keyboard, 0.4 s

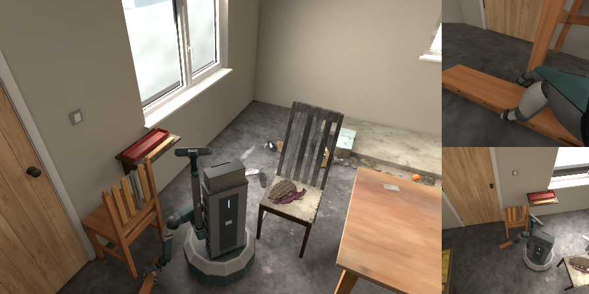R -559 2046 1105, -11 83 -55, -98 -1 18, 63, tips 15 10 124, 21 88 126, 4 88 126. Base. Camera 2070, 0 58 81, 100 1 0

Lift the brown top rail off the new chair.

> f1 thumb -4 -46 12 index 1 29 3 middle 0 17 2
